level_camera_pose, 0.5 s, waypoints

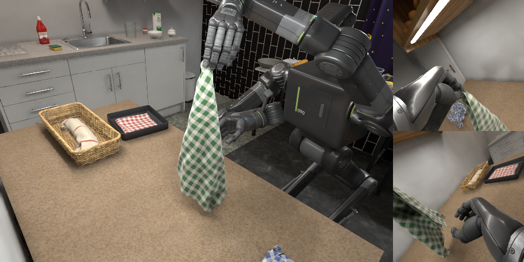R 102 429 702, -48 30 -82, -86 0 51, 27, tips 15 26 124, 21 68 125, 4 69 125, -12 68 121, -27 69 109. L 33 150 577, -22 91 -35, 9 38 92, 0, tips 14 -40 125, 21 -51 126, 4 -47 125, -12 -47 121, -28 -49 109. Base. Camera 603, 2 50 87, 100 -4 0
R525607426452530418414500551027t500500500i500500500m500500500r500500500l500500500 L508538394478591465509538592000t500500500i500500500m500500500r500500500l500500500 B500500500

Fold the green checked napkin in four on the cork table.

R520610420451530418414500551022t500501501i500499500m501498500r500499500l500499500 Lt503478492i499513495m500503498r500499500l500499500
